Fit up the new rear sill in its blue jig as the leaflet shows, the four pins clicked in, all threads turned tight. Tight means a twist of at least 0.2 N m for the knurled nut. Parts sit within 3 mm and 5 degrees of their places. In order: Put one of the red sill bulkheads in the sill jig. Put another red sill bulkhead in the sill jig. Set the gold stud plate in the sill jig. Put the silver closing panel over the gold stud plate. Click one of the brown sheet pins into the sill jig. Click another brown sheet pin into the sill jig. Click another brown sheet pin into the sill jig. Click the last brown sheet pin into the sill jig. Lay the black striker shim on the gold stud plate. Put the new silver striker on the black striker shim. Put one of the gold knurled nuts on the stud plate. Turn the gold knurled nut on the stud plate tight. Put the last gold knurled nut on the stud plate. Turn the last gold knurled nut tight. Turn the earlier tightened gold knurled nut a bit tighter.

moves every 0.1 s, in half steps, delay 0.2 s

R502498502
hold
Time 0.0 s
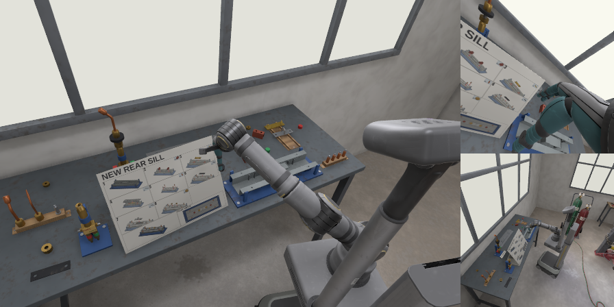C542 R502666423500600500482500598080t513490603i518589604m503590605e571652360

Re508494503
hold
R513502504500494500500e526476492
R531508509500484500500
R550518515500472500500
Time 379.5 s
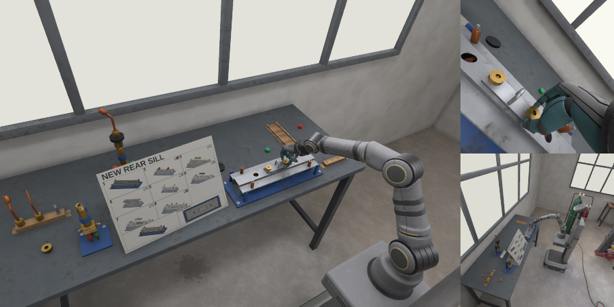C542 R577716475500600500454500589016t514520605i513560605m506538559e638644395

Rt499506500i500495500
Rt499506500i500495500
Rt500501500i500495500
Rt500505498i500497499
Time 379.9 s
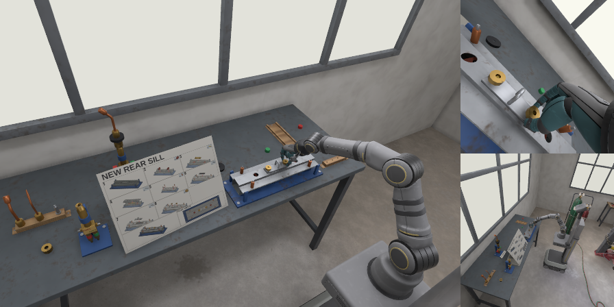C542 R577716475500600500454500589012t513522605i513558605m506536562e638644395

Rt500509497i501493498m500500498
Rt501510497i502492498m500500497
hold
Ri501492498m500500497
Rt500509498m500500497
hold
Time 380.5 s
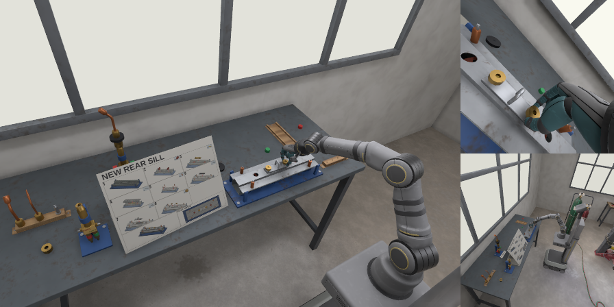C542 R577716475500600500455500589010t513524604i513556605m506536560e638644395

hold
Rm500500497
hold
hold
Rm500500498
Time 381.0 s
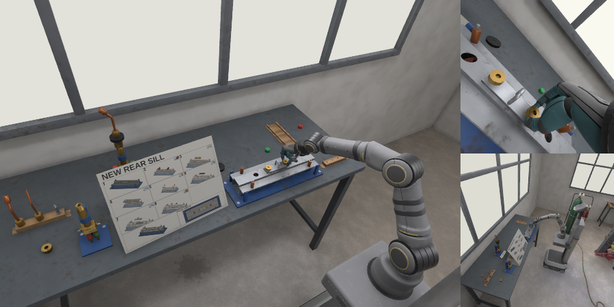C542 R577716475500600500455500589010t513523605i513556605m506537556e638644395

hold
hold
Rm500501499
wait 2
Rt500504499i500496499m500499501
Rt500496500i500504500m500499502
Rt499495500i502505500m500499503
Rt494497500i507503500m500500503
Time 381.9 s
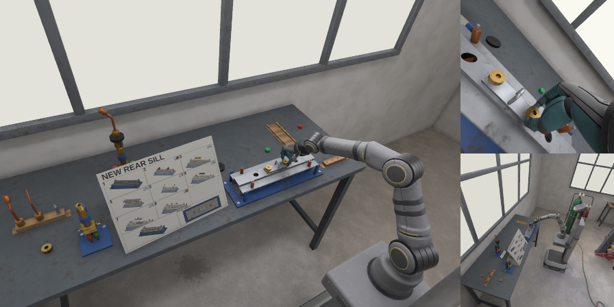C542 R577716475500600500455500589011t513523605i512557605m506537553e638644395

Rt488501500i511499500
Rt485506500i513494500m500500502
Rt489508500i509493500
Rt498509500i503492500
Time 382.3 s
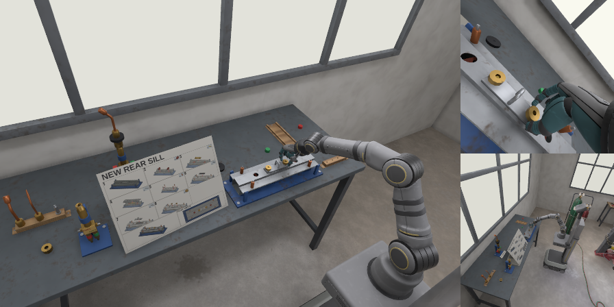C542 R577716475500600500454500589015t505520605i521559605m506537557e638644395

Rt505511499i496490498m500500501
Rt508511499i494490497
Rt509506500i495493498m500500501
Ri496494498
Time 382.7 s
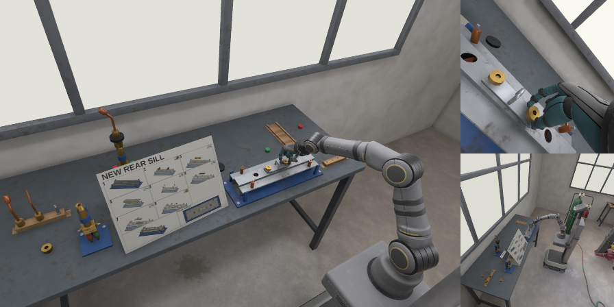C542 R577716475500600500455500589002t500529605i525551605m506536558e638644395

Rt509505499i495494498
Rt510506498
Rt511506498i494494498
Rt511507497i493494497m500500501
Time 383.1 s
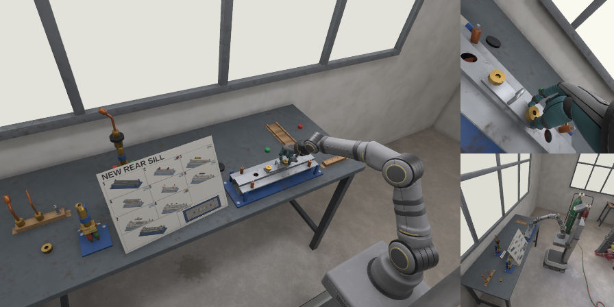C542 R577716475500600500454500589004t502527605i523552605m506536559e638644395

Rt511508497i493493497
Rt510509497
Rt509510498i498491498
Rt504500500i498501500
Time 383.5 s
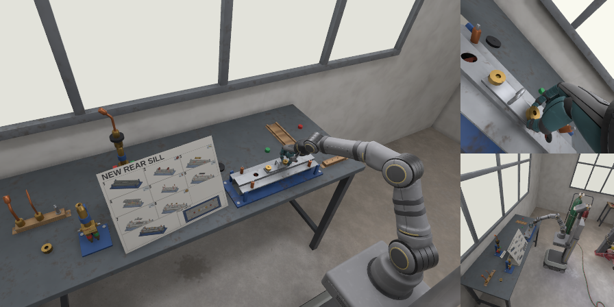C542 R577716475500600500454500589010t509523605i515556605m506536559e638644395

Rt504497500i499504500
Rt502496500i499505500
Rt497497500i503503500
Rt489500500i509500500
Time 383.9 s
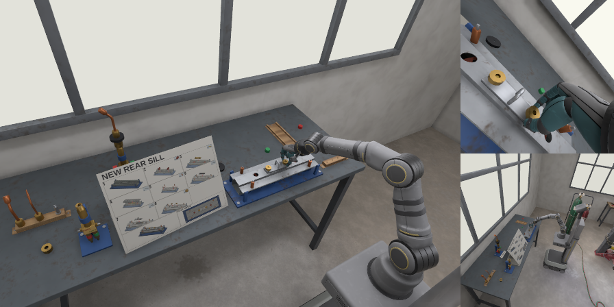C542 R577716475500600500454500589014t514521605i512558605m506536559e638644395

Rt485505500i514495500
Rt486507500i513493500
Rt493509499i506492499
Rt502510499i499491498
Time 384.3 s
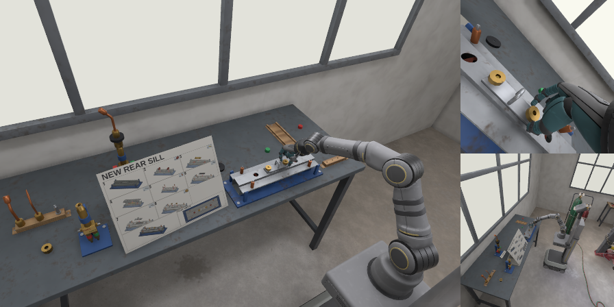C542 R577716475500600500454500589014t503521605i523558606m506536559e638644395

Rt508511499i495490498
Rt509507500i495492498
hold
Rt509506499i495494498
Rt509506499i494494498
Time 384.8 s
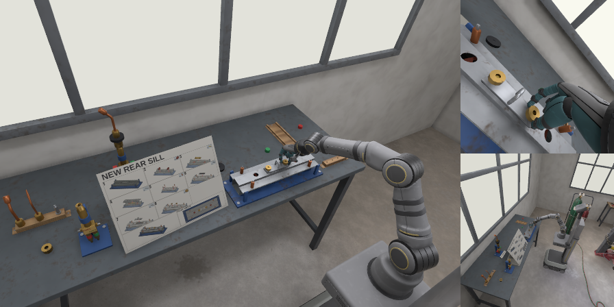C542 R577716475500600500455500589003t501528605i525551605m506536559e638644395

Rt510506498i493494497
Rt511507498i493494497
Rt512508497i494493497
Rt511509497i495492497
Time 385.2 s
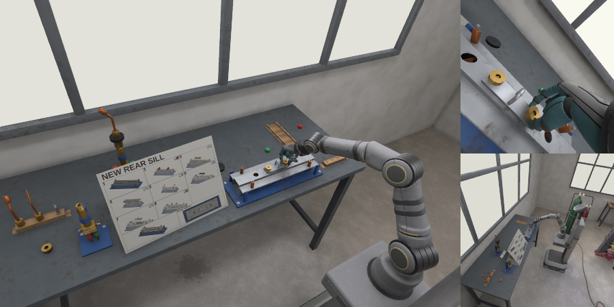C542 R577716475500600500454500589007t503525605i520554605m506536559e638644395

Rt510510497i497491498
Rt506500500i498500500
Rt504498500i499503500
Rt503496500i499505500
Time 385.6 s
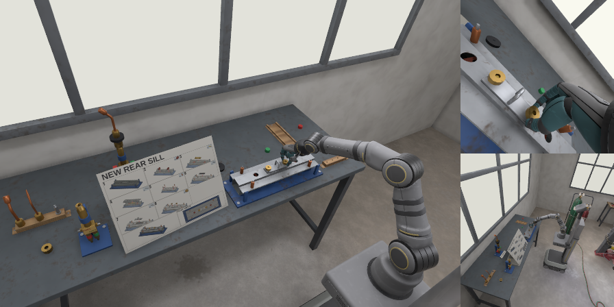C542 R577716475500600500454500589010t512523605i513556605m506536559e638644395

Rt500497500i501503500
Rt492499500i506501500
Rt486503500i512497500
Rt485506500i514494500
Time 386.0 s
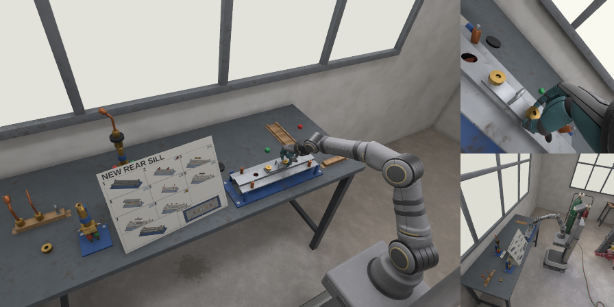C542 R577716475500600500454500589016t514519605i513560605m506536559e638644395

Rt490508500i509493500
Rt499509499i502492499
Rt506511499i496490498
Rt508511499i494490497
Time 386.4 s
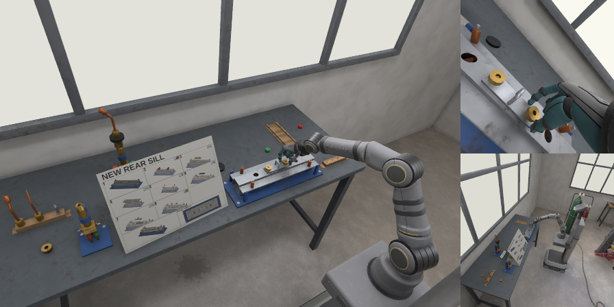C542 R577716475500600500454500589008t498524605i527555606m506536559e638644395

Rt508506500i495493498
Rt508505499i495494498
Rt509505499i495495498
Rt511505499i495495498
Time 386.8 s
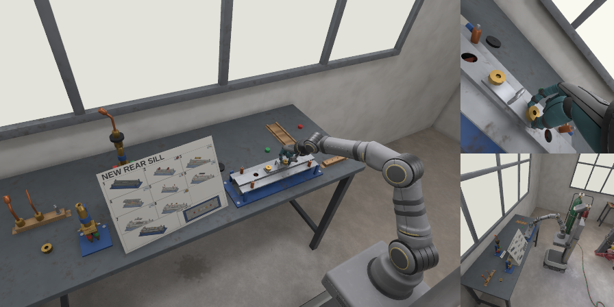C542 R577716475500600500454500589002t500529605i524551605m506536559e638644395

Rt511506498i494494497
Rt512507498i494494497
Rt512508498i494493498
Ri495492498
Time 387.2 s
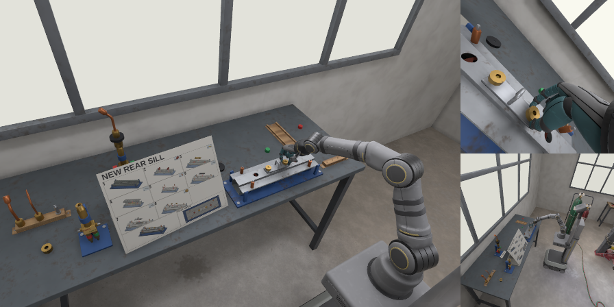C542 R577716475500600500454500589007t504526604i519554605m506536559e638644395

Rt511509498
Rt507507498i498494498
Rt507500499i499500499
Rt507496500i499505500
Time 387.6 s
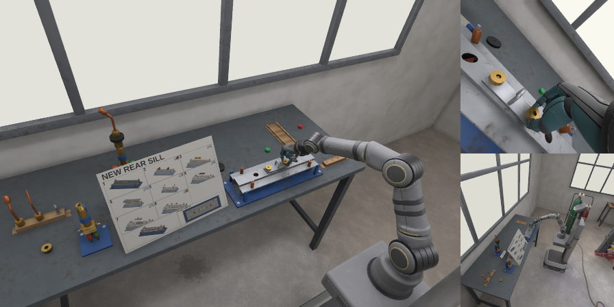C542 R577716475500600500454500589010t508524605i513556605m506536559e638644395

hold
Rt503497500
Rt500498500
Rt499499500
